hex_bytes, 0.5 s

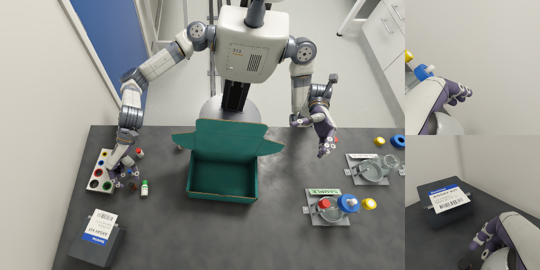R -244 755 214, 32 77 -56, -86 0 -50, 24, tips 15 19 124, 15 72 125, 6 44 74, -10 40 66, -21 39 59. L 334 603 311, -82 -8 -57, -58 7 81, 96, tips 15 12 123, 21 -106 124, 4 -106 125, -13 -107 122, -28 -104 102. Base. Camera 1638, 1 89 46, 100 -1 0

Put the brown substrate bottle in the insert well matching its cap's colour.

7F97FC87F800800800D948028468018037B2801800800800800800800800800800800800800800800800000800800800800800800800800800800800800800800800800800800
